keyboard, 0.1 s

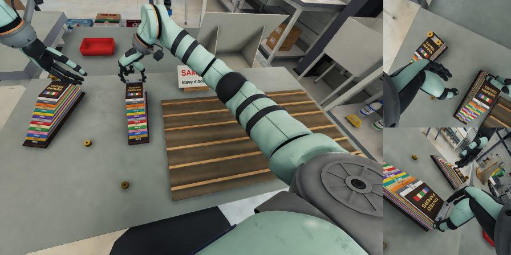R -180 347 420, 0 100 -3, -98 -1 -20, 37, tips 12 6 105, 12 73 105, 5 38 53. L -297 281 339, 73 69 4, 69 -72 -12, 30, tips 13 -18 104, 20 -60 106, 5 -61 105. Base. Head -26 46. Camera 428, 8 84 54, 100 -9 0

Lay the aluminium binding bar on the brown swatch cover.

R> z2 thumb 0 -1 0 index 0 1 0
